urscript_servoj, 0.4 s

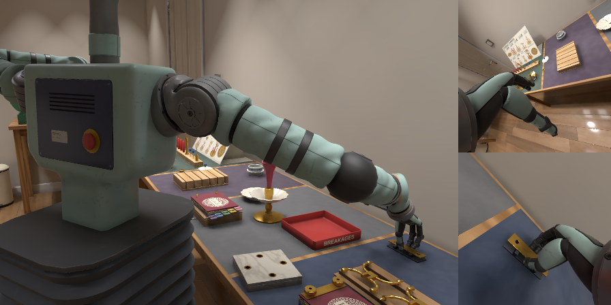R joints 15 67 -23 73 57 -50 61, 461 -597 820, 0 0 -100, 81 -58 0, 17, tips 13 24 104, 17 54 105, 4 54 105. L joints -67 100 72 123 100 -61 51, 378 413 1105, 0 0 -100, -100 0 0, 81, tips 13 10 103, 18 -89 104, 3 -90 105. Torso joints 297. Base. Camera -559 -637 1289, 85 48 -23, 50 -87 0
servoj([0.2585, 1.1652, -0.4062, 1.2663, 0.9889, -0.8794, 1.0669]) # right
rq_move(201) # right
set_thumb([0.013, 0.024, 0.104]) # right
set_index([0.017, 0.054, 0.105]) # right
set_middle([0.004, 0.054, 0.105]) # right
servoj([-1.1714, 1.7429, 1.2529, 2.1478, 1.7403, -1.0563, 0.8883]) # left
rq_move(0) # left
set_thumb([0.013, 0.010, 0.103]) # left
set_index([0.018, -0.089, 0.104]) # left
set_middle([0.003, -0.090, 0.105]) # left
set_torso([0.297])
set_base([0.000, 0.000, 0.0000])

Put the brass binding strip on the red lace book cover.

servoj([0.2441, 1.2171, -0.3832, 1.3283, 1.0353, -0.9273, 1.0908]) # right
rq_move(249) # right
set_thumb([0.015, 0.042, 0.098]) # right
set_index([0.017, 0.041, 0.101]) # right
set_middle([0.004, 0.047, 0.103]) # right
servoj([-1.1713, 1.7421, 1.2529, 2.1482, 1.7403, -1.0563, 0.8878]) # left
set_base([0.000, 0.000, 0.0001])
